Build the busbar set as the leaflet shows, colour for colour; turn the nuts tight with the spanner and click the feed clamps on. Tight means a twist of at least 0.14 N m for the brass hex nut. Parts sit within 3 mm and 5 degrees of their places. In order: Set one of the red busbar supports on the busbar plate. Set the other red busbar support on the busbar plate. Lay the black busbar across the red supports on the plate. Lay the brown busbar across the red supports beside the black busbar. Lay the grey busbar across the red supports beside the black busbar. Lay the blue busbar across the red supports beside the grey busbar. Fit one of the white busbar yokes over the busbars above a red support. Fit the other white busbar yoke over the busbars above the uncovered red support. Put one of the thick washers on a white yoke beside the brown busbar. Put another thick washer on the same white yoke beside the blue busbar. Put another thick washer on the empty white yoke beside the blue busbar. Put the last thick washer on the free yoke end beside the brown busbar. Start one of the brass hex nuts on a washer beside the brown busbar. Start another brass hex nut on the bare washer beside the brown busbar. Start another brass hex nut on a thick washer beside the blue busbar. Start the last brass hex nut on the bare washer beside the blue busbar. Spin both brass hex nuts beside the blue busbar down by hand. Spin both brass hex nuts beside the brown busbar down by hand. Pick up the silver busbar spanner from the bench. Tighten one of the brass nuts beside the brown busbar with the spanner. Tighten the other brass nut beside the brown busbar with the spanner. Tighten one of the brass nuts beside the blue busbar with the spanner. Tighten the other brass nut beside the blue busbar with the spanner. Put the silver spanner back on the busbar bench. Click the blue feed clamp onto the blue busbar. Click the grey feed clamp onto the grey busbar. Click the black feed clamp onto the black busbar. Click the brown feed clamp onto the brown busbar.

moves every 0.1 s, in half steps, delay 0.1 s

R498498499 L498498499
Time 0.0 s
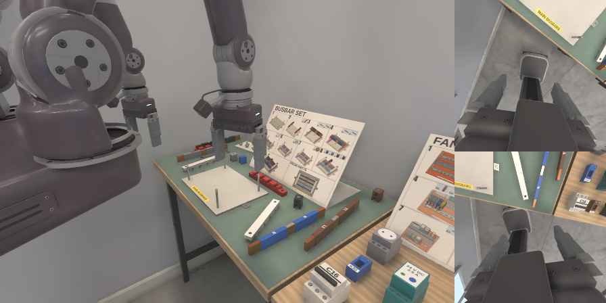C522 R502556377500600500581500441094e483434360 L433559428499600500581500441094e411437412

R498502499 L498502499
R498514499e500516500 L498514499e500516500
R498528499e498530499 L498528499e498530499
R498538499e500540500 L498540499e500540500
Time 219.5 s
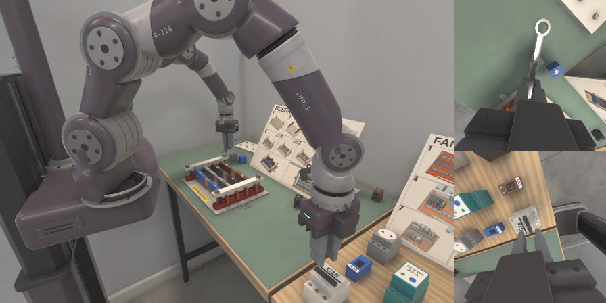C522 R540593343500600501406500465021e497482349 L494601519500600500596500472013e457492488

L443494486498410499500
L441502489500404500500
L445504490499410502500
L457510491497430500500
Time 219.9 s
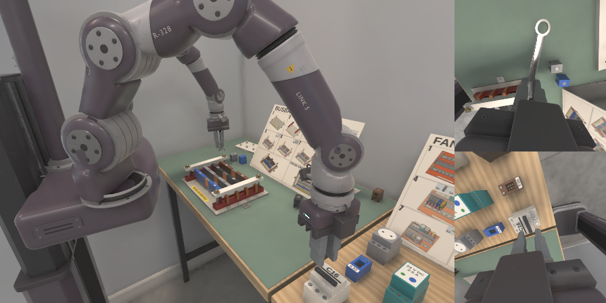C522 R539593343500600501406500465021e497482349 L483601516501600500595499532013e451487488

L472514494500454500500
L484510498500476500500
hold
hold
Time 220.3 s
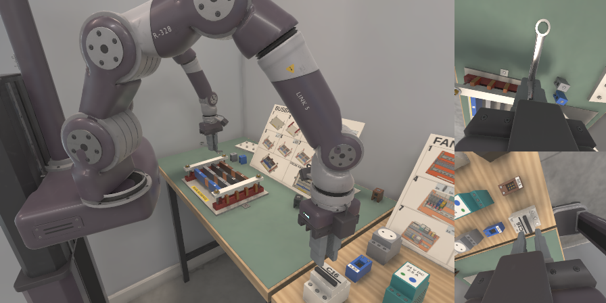C522 R540593343500600501406500465021e497482349 L478603515500600500580500560013e450487489

hold
L502502497502506501500
L508508496500510503500
L508508496
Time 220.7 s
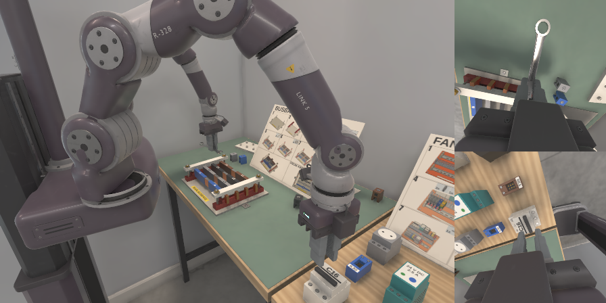C522 R539593343500600501406500465021e497482349 L478604515500600500582500557013e451488488

L508504496
L509502491
L508500489
L504498491
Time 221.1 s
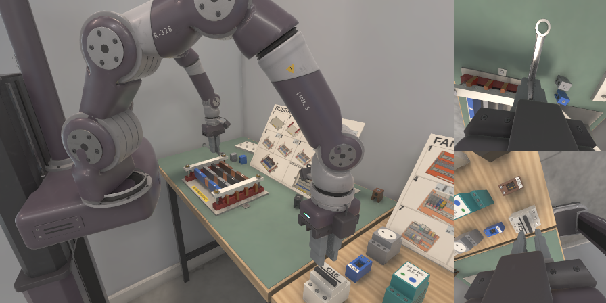C522 R540593343500600501406500465021e497482349 L481605514499600500583501556013e452489488

hold
hold
hold
L501498496
L507498493500504500500
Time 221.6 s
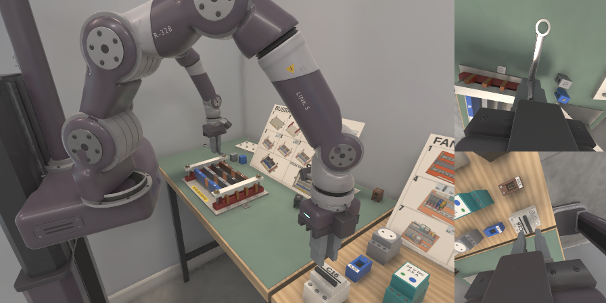C522 R540593343500600501406500465021e497482349 L481605513499600500583501556013e453489487

L511498498500522500500
L515498506500542500500
L517498507500550500500
L518498506500550500500
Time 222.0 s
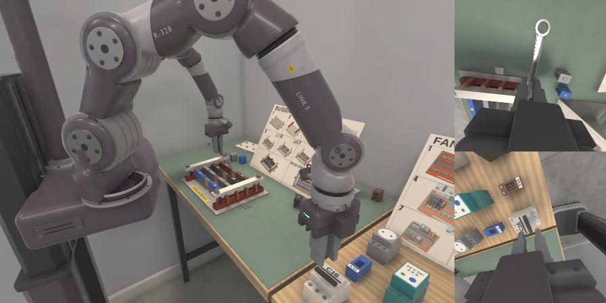C522 R540593343500600501406500465021e497482349 L485605514499600499592501538013e455491488

L519498504501552498500
L518498503501548498500
L510498500500532500500
hold
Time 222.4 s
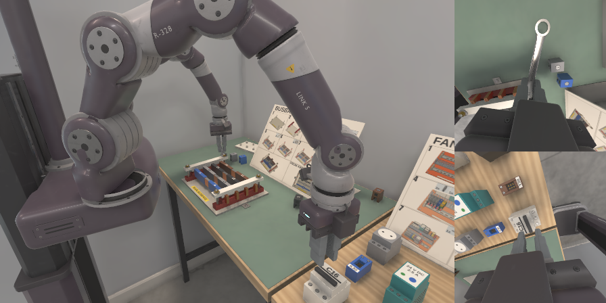C522 R540593343500600501406500465021e497482349 L489605515499600500600501505013e456492488

hold
L507498497500522500500
L517498497500542500500
L518498496500548500500
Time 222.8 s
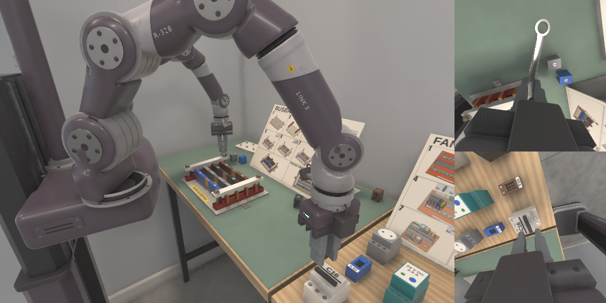C522 R539593343500600501406500465021e497482349 L491605515499600500600501494013e457493488

L516498495498546499500
L511498495498530499500
hold
L500498497501506498500
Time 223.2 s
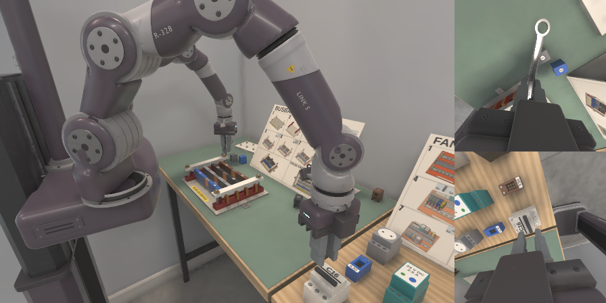C522 R539593343500600501406500465021e497482349 L494605515499600499595501470013e459494487

hold
hold
L494498498500496500500
L493498500500490500500
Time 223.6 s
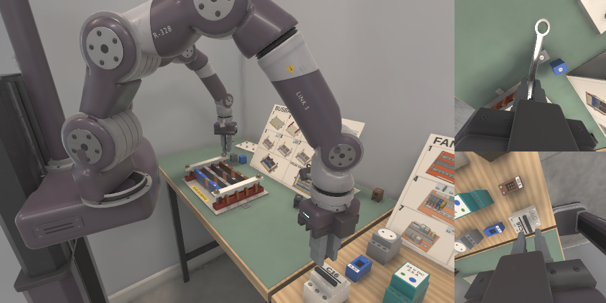C522 R540593343500600501406500465021e497482349 L494605515499600500596501470013e459494487

L493496510
L495496516
L496498512
L496498505
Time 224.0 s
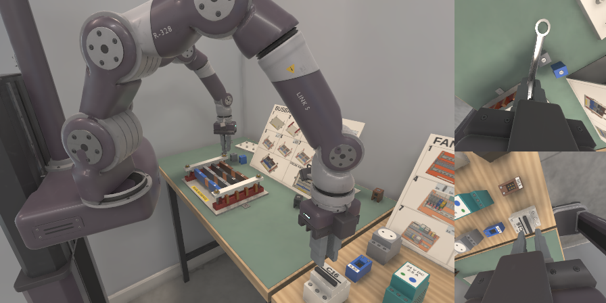C522 R540594343500600501406500465021e497482349 L493605517499600499596501474013e458494488

hold
hold
L497494510
L496492519501500498500
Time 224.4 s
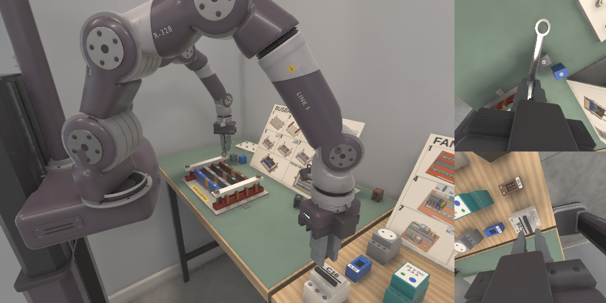C522 R540594343500600501406500465021e497482349 L493605518499600500596501474013e458495489

L497484515
L499474502500498500500
L502464480500486500500
L506460455500472500500
